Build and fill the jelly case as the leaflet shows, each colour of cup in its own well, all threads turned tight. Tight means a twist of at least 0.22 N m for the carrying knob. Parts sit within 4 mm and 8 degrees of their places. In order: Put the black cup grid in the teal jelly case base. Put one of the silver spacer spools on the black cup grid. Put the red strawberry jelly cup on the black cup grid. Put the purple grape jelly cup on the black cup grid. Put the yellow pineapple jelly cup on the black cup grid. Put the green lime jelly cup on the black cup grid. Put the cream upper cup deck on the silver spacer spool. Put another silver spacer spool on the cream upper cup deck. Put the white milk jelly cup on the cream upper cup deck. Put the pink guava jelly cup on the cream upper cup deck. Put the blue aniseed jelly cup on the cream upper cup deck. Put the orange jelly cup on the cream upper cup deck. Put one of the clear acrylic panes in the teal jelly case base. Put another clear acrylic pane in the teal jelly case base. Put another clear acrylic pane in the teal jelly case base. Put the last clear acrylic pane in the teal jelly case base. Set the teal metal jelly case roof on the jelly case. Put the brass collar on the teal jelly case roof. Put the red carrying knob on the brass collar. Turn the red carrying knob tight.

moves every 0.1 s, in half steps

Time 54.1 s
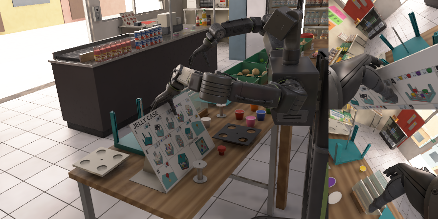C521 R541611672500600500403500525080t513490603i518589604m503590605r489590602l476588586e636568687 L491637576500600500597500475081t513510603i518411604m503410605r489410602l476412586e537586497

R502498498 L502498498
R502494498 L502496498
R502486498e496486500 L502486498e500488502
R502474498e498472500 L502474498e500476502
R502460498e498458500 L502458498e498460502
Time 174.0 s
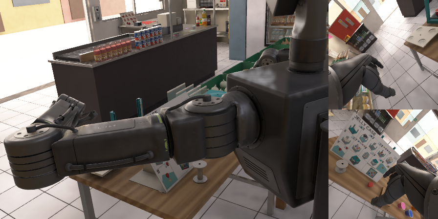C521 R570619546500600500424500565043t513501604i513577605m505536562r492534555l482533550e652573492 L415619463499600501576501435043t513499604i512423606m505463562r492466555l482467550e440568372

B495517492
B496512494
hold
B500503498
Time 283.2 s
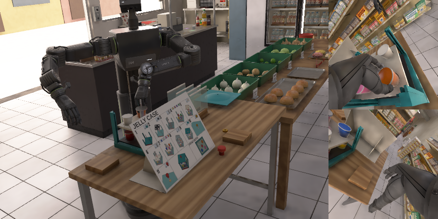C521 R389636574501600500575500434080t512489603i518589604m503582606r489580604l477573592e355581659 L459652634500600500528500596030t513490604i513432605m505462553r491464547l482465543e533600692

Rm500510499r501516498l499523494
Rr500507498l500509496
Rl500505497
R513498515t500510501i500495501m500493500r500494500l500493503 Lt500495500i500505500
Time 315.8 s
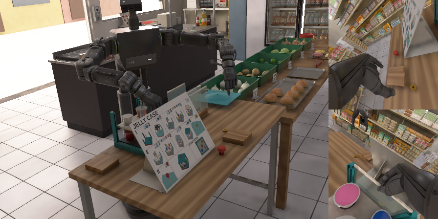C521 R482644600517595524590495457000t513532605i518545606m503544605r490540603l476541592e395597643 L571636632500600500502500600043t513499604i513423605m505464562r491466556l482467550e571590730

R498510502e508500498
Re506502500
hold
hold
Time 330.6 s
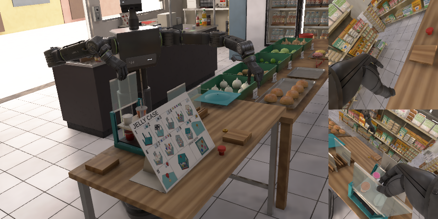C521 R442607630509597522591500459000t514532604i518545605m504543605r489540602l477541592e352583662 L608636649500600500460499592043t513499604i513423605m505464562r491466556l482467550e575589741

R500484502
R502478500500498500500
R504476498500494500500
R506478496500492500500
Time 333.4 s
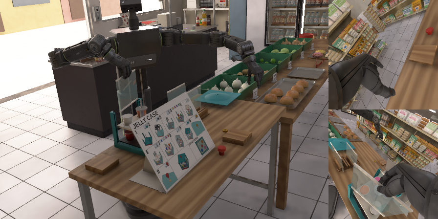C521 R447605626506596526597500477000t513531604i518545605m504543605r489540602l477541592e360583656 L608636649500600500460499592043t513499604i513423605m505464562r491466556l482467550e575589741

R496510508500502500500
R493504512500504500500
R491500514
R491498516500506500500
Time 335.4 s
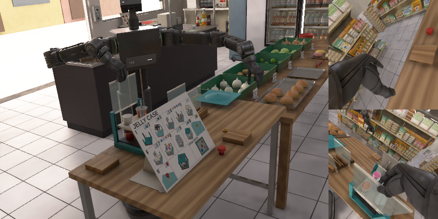C521 R441609630511596524590500457000t513531604i518545605m504543605r489540602l477541592e351584663 L608636649500600500460499592043t513499604i513423605m505464562r491466556l482467550e575589741

hold
hold
R500490504
R500482504
R500476502
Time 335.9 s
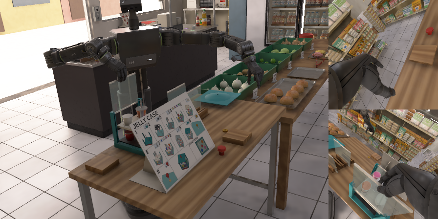C521 R441608630511596524590500457000t513531604i518545605m504543605r489540602l477541592e351584663 L608636649500600500460499592043t513499604i513423605m505464562r491466556l482467550e575589741

R500474500500498500500
R502472500500496500500
R504472498500494500500
R506478496500490500500
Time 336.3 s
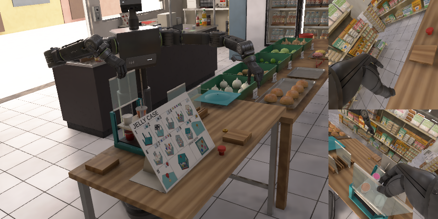C521 R442604630511596524591500459000t513531604i518545605m504543605r489540602l477541592e353583662 L608636649500600500460499592043t513499604i513423605m505464562r491466556l482467550e575589741

R510482494500488500500t500509497i499494498r501498499e519490485
R512488493500486500500
R514494491500484500500
R514498491500482498500
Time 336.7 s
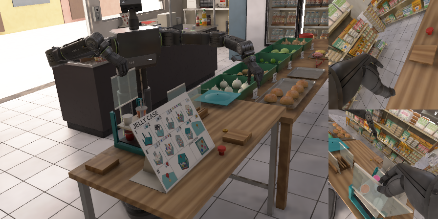C521 R444602628509596525594500466000t513531604i518545605m504543605r490540602l477541592e356582659 L608636649500600500460499592043t513499604i513423605m505464562r491466556l482467550e575589741

R512500491500484498500
R510500492500486500500
R510500494500488500500
R506498496498492500500
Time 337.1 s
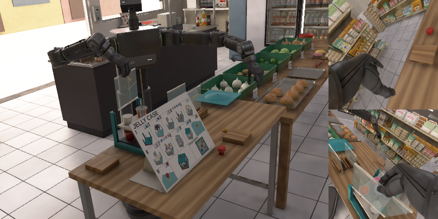C521 R446602626507596526597500475000t513531604i518545605m504543605r490540602l477541592e360582656 L608636649500600500460499592043t513499604i513423605m505464562r491466556l482467550e575589741

hold
R500498502
hold
hold
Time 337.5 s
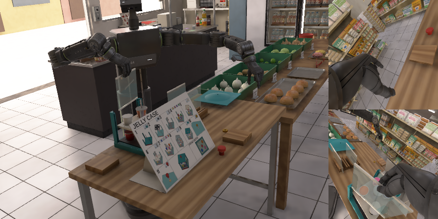C521 R447602626506597525597500477000t513531604i518545605m504543605r490540602l477541592e360582655 L608636649500600500460499592043t513499604i513423605m505464562r491466556l482467550e575589741

R500500502502500500500
R502502500
R502506500
R502508500
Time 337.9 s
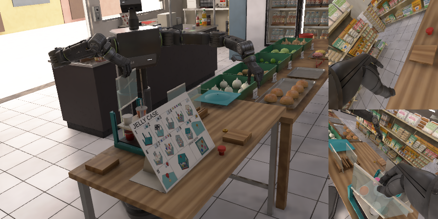C521 R447603626506596526597500477000t513531604i518545605m504543605r490540602l477541592e361583655 L608636649500600500460499592043t513499604i513423605m505464562r491466556l482467550e575589741

R500510502
R498510506r500499500
R496510508
R493506512502502498500
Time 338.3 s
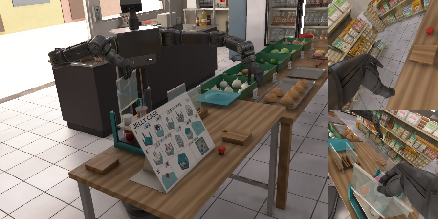C521 R447605626506596526597500477000t513531604i518545605m504543605r490541602l477541592e360583655 L608636649500600500460499592043t513499604i513423605m505464562r491466556l482467550e575589741

R493504514502504500500
R491500514500506500500
R489498514500508500500
R489498514500508500500
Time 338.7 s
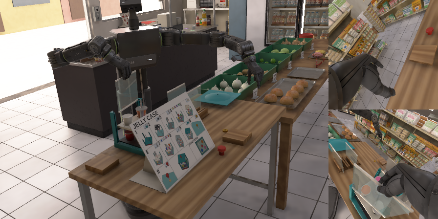C521 R446606628507596526597500474000t513531604i518545605m504543605r490540602l477541592e358584657 L608636649500600500460499592043t513499604i513423605m505464562r491466556l482467550e575589741

R487498511500512500500
R485498511500514500500
R486498509500516500500
R486498509500516500500
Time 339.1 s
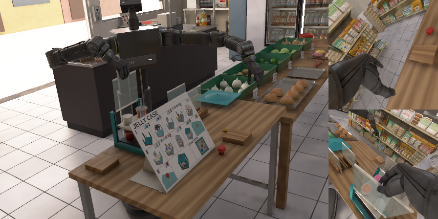C521 R444606630509596526594500466000t513531604i518545606m504543605r490540602l477541592e355583660 L608636649500600500460499592043t513499604i513423605m505464562r491466556l482467550e575589741

R486498507500516500500r500498499
R486500507500514500500
R490502506500510500500
R494504504500506500500
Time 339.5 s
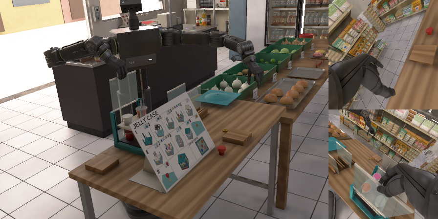C521 R442606631512596525591500459000t513531604i518545606m504543605r489540602l477541592e352583662 L608636649500600500460499592043t513499604i513423605m505464562r491466556l482467550e575589741

R496508500
R498510498
R500512498
R502510498
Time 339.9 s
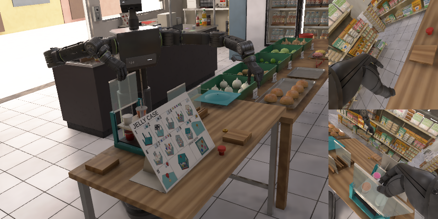C521 R442608630512596525590500457000t513531604i518545605m504543605r489540602l477541592e352584663 L608636649500600500460499592043t513499604i513423605m505464562r491466556l482467550e575589741

R502510498
R500506500
hold
hold
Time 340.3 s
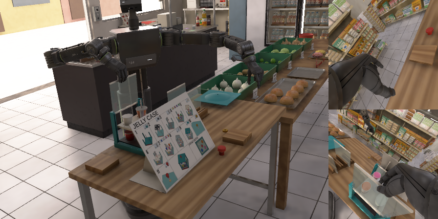C521 R442609630512596525590500457000t513531604i518545605m504543605r489540602l477541592e352584662 L608636649500600500460499592043t513499604i513423605m505464562r491466556l482467550e575589741

hold
R500490502
R500482502
R500476502
R500474502500498500500
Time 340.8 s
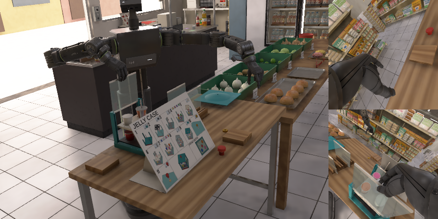C521 R442607630512596525590500457000t513531604i518545605m504543605r489540602l477541592e352584662 L608636649500600500460499592043t513499604i513423605m505464562r491466556l482467550e575589741

R502472500500496500500
R504472498500494500500
R506476496500490500500
R510482494500488500500
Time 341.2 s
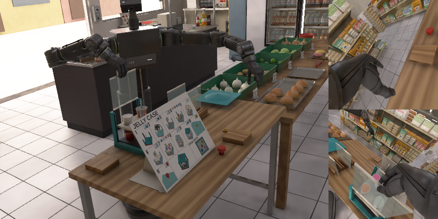C521 R443603629511596525592500460000t513531604i518545606m504543605r489540602l477541592e354583661 L608636649500600500460499592043t513499604i513423605m505464562r491466556l482467550e575589741

R512488493500484500500
R514494491500484500500
R514498493500482498500
R514500493500484498500
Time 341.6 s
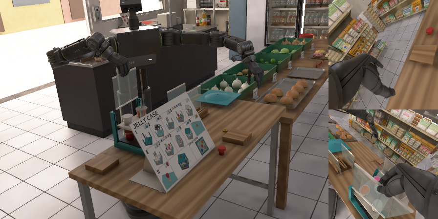C521 R445602627509596526595500469000t513531604i518545606m504543605r489540602l477541592e358583657 L608636649500600500460499592043t513499604i513423605m505464562r491466556l482467550e575589741

R512500495500486500500e525496483
R510500494500488500500e519494487
hold
hold
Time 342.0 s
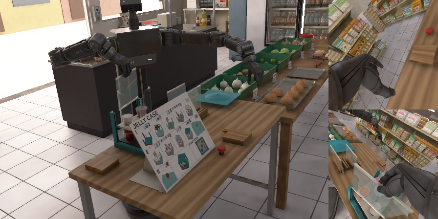C521 R447602626507596527597500477000t513531604i518545605m504543605r489540602l477541592e361582655 L608636649500600500460499592043t513499604i513423605m505464562r491466556l482467550e575589741

hold
hold
R498500502498498500500
R498504502
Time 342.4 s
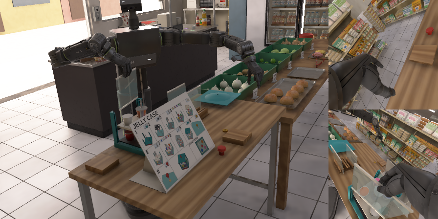C521 R447602626507596527597499477000t513531604i518545605m504543605r489540602l477541592e361582655 L608636649500600500460499592043t513499604i513423605m505464562r491466556l482467550e575589741

R498506502
R498510504500498500500
R498512504
R496510506500500500500
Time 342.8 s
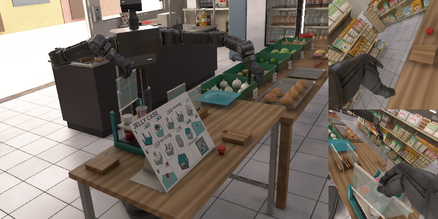C521 R447604626506596527598499479000t513531604i518545605m504543605r489540602l477541592e361583655 L608636649500600500460499592043t513499604i513423605m505464562r491466556l482467550e575589741

R494508510500502500500
R493504512500504500500
R491502514500506500500
R491500516500506500500
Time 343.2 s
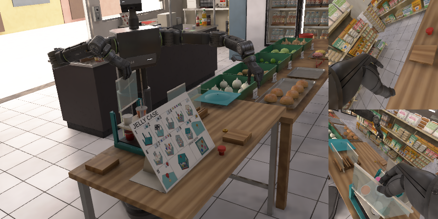C521 R446605627507596526597499477000t513531604i518545605m504543605r489540602l477541592e359583656 L608636649500600500460499592043t513499604i513423605m505464562r491466556l482467550e575589741

R489498514500508500500
R489498512500510500500
R488498509500512500500
R486498509500514500500
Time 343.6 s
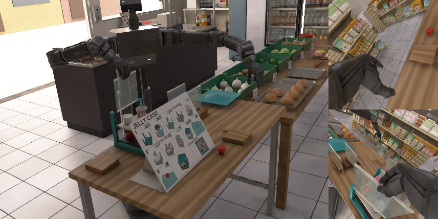C521 R445606629508596526596499471000t513531604i518545606m504543605r489540602l477541592e356583659 L608636649500600500460499592043t513499604i513423605m505464562r491466556l482467550e575589741

R486498509500516500500
R486498509500516500500
R486498509500516500500
R488502507500512500500
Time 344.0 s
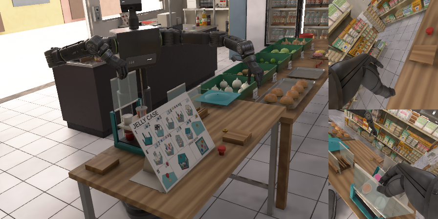C521 R443606630511596525593500462000t513531604i518545606m504543605r489540602l477541592e353583661 L608636649500600500460499592043t513499604i513423605m505464562r491466556l482467550e575589741

R490504504500510500500
R494506502
R498508500
R500510498
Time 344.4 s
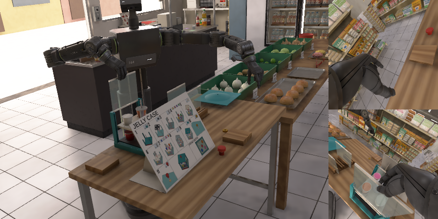C521 R442607631512596525591500458000t513531604i518545606m504543605r489540602l477541592e351583663 L608636649500600500460499592043t513499604i513423605m505464562r491466556l482467550e575589741

R502512498500498500500
R502512498
R500508500
hold
